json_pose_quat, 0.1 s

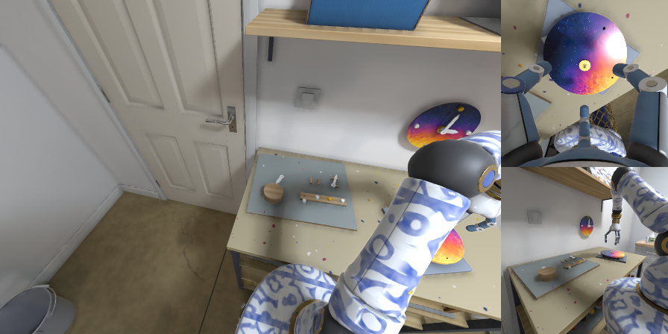R 438 -360 138, -1 1 -100, -96 -28 0, 99, tips 0 -62 147, 48 27 147, -48 28 147. Base. Camera 16 170 686, 65 17 -74, 25 -97 0
{"arm": {"position": [0.438, -0.360, 0.138], "rotation": [0.001, -0.799, 0.601, 0.005], "gripper": 0.099, "thumb": [0.000, -0.062, 0.147], "index": [0.048, 0.027, 0.147], "middle": [-0.048, 0.028, 0.147]}, "base": [0.000, 0.000, 0.000]}

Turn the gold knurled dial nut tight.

{"arm": {"position": [0.438, -0.360, 0.136], "rotation": [0.000, -0.846, 0.532, 0.005], "gripper": 0.080, "thumb": [0.000, -0.054, 0.147], "index": [0.038, 0.021, 0.146], "middle": [-0.038, 0.022, 0.147]}}
